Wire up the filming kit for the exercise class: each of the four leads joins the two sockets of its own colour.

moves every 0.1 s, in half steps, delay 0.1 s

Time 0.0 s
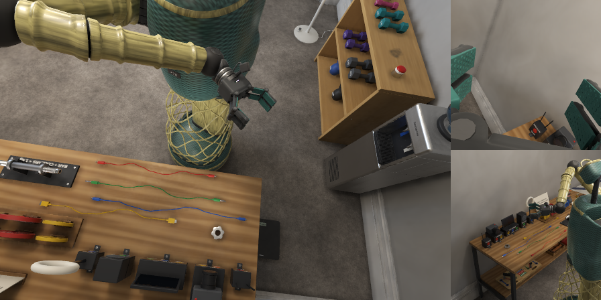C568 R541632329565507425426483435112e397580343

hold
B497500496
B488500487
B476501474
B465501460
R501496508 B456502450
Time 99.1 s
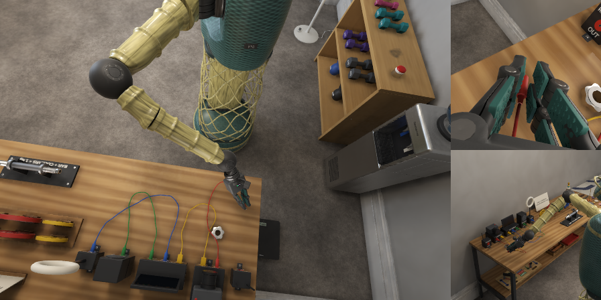C568 R548739277538567436414500449013e434636353

R509504424494536498500
R506510428490536497500
R510512430488534496500
R508512432484534495500
R504514434482534497500
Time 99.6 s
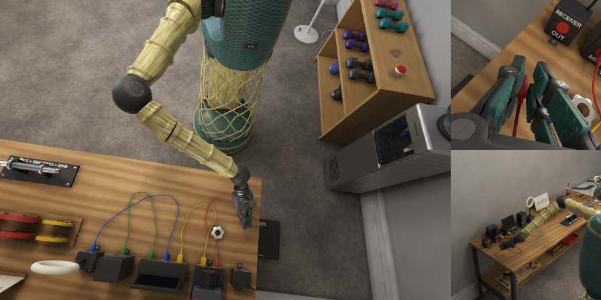C568 R550741256516560422402500480013e447647347

R505520436480532497500
R505522439480530497500
R501524441480528500500
R498522442480526500500
R498518449486518499500
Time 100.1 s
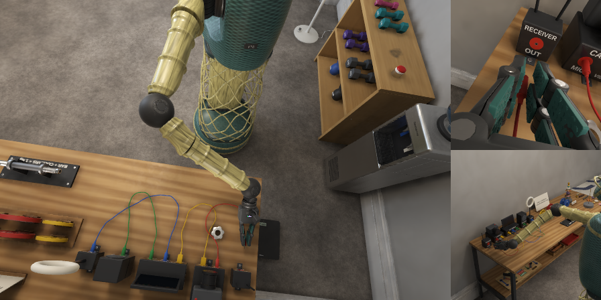C568 R550747239494545411400500507013e464662344

R497514458493510500500
R496506475
hold
R502502501
hold
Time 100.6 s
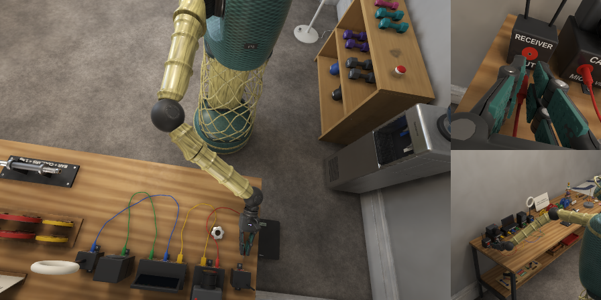C568 R550748233490542410401500512013e469665343

hold
hold
R497500490502502501500
R495498479
R494498471502504501500
R494500471503506500500
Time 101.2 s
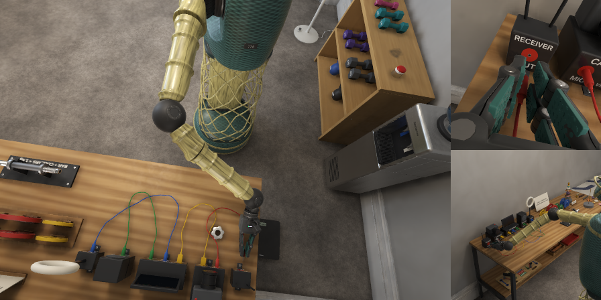C568 R549748230488543410401500513013e472665343

R495500474
R497498478500502500500
R497498483
R500498487
R500498490
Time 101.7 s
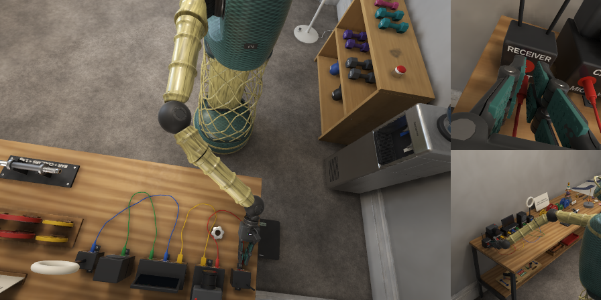C568 R548749224486544411401500516013e476666343

R499498492
R499500492
R500500490
R500498487
R497498483
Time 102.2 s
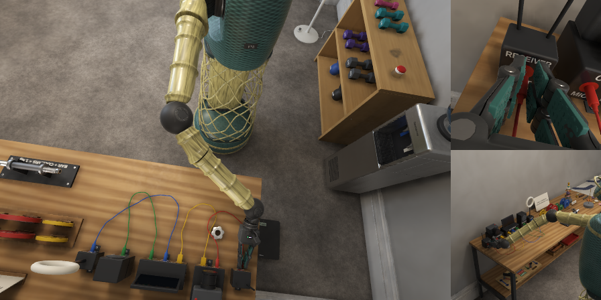C568 R548749221486544411401500516013e477667343

R498498479
R497498478
R496498472
R494498468
R492498467
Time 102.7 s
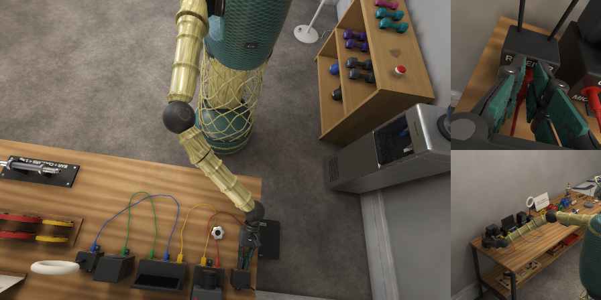C568 R548749219486546412401499516013e479667343

R494498471
R497498488
R498498499
hold
R500498500
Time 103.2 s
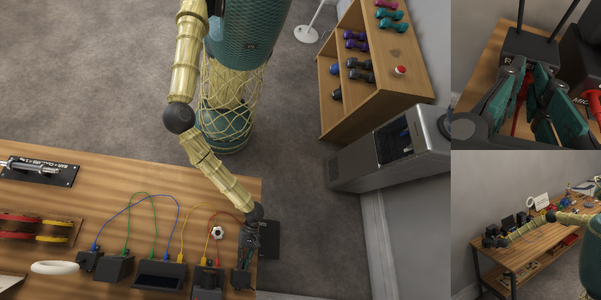C568 R547749218486544411401500515013e478667343

hold
hold
hold
R502498501500500500511
hold
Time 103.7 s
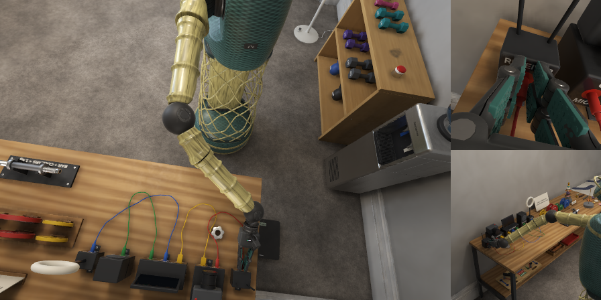C568 R547749218486544411401500515017e479667343

hold
hold
hold
R501500506497496500500
R500500510496492499500
hold
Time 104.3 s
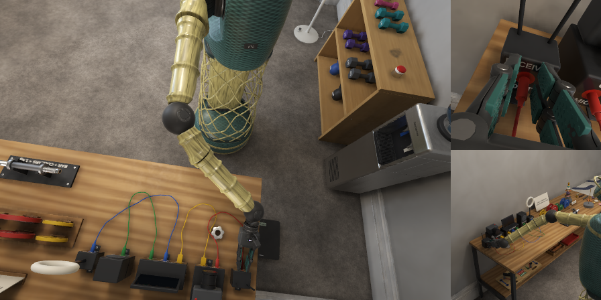C568 R548749219488543411401500513024e476667343

R500498503
hold
R502500501499500502482
hold
hold
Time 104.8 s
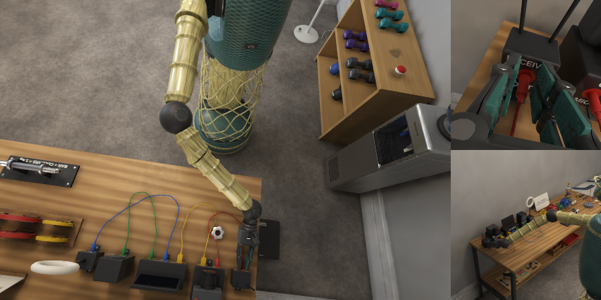C568 R548749220489542410401500512014e476667343

hold
hold
hold
R498498493500496500500
R497498488500492500500
R496498482500492500500
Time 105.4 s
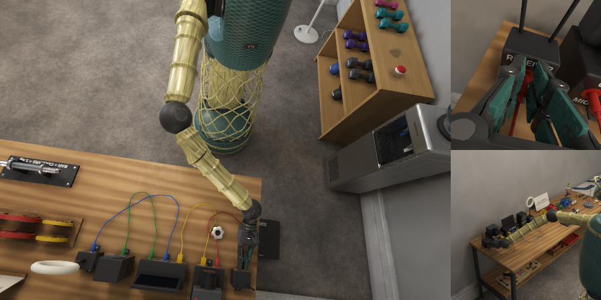C568 R547749220491543410400500509013e475666343

R496498475
R497500470496500499500
R497498470
hold
R497498473
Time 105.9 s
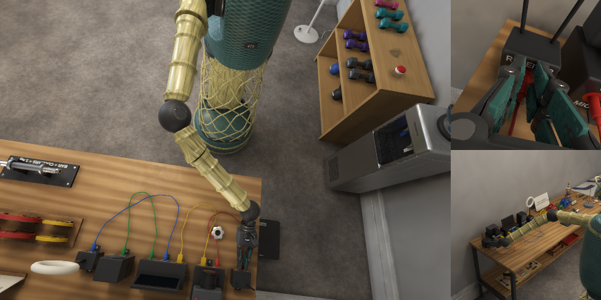C568 R547749219493545411400500508013e475666343

R498498486
R500498497
R500498500
hold
hold
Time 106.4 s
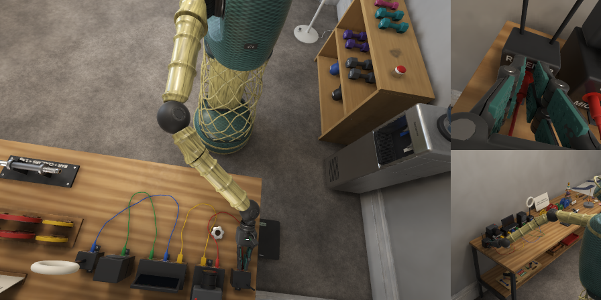C568 R547749219493543410400500507013e474666343

R502498501
R502498501500500500500
hold
R502500504
hold
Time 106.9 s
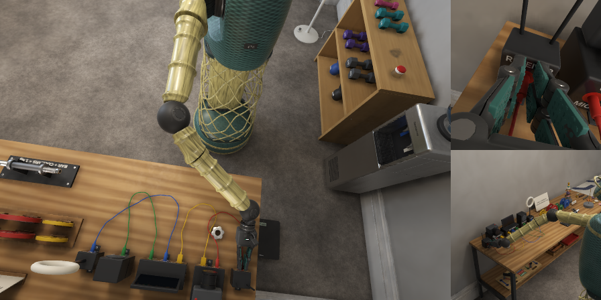C568 R547749219493543410400500508013e474666343

hold
R500498503500500500515
hold
hold
R500500500
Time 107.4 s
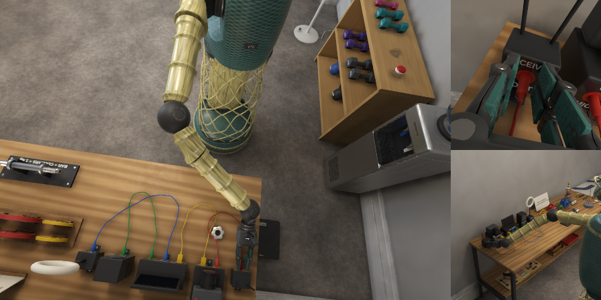C568 R547748220493542410400500508028e474666343

R501494508
R502480524
R503464540
R504452548503500500500
R505440554506500499504
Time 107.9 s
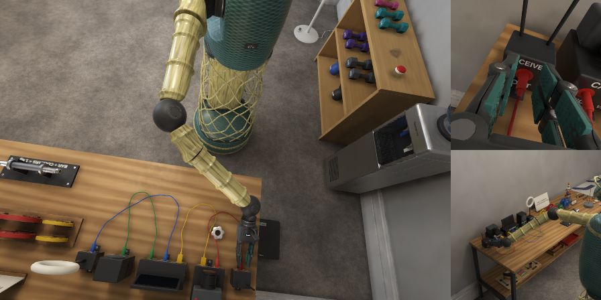C568 R548743226493542410400500508028e467660343

R507432558510500500500
R508428560511500498512
R508426563511500498500
R510428564512500501511
R508430566512500501500
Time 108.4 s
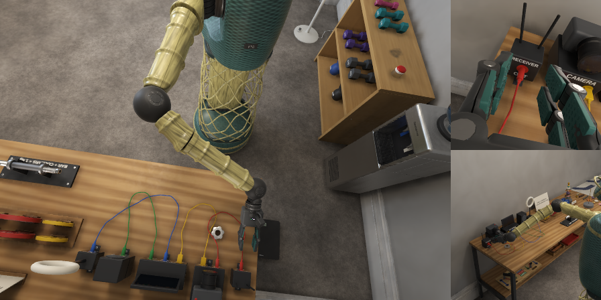C568 R549724242494550414400500507047e456645344

R510434567511500498510
R509436569511500498500
R510442570510500500507
R510448564510500500500
R508458556510502500500
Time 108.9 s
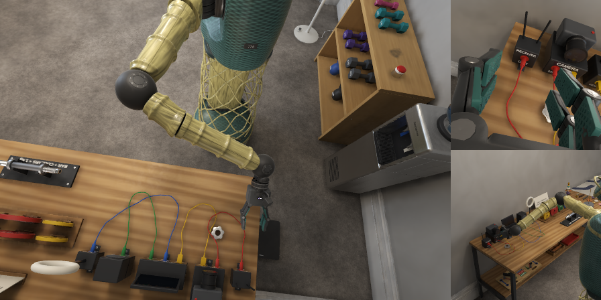C568 R552707261495558419400500507071e449632347

R507468545507502500500
R504480528504500501500
R503492512
hold
hold
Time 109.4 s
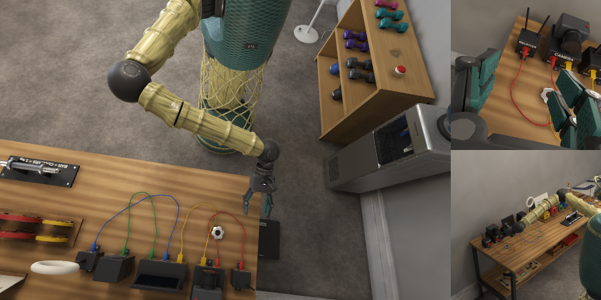C568 R553701269494562421400500507071e448628347

hold
hold
hold
hold
hold
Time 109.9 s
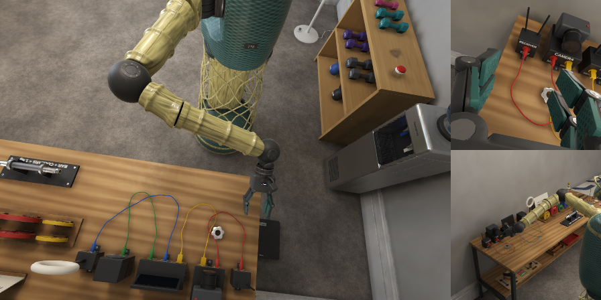C568 R553701269494562421400500507071e448628347

hold
hold
hold
hold
hold
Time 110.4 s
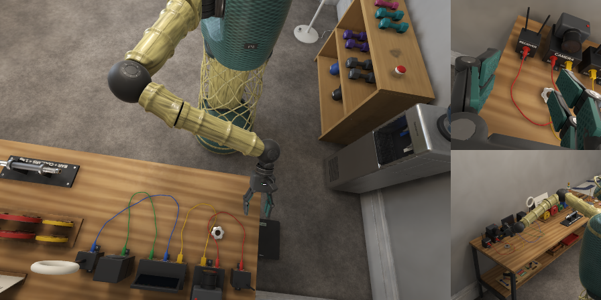C568 R553701269494562421400500507071e448628347

done
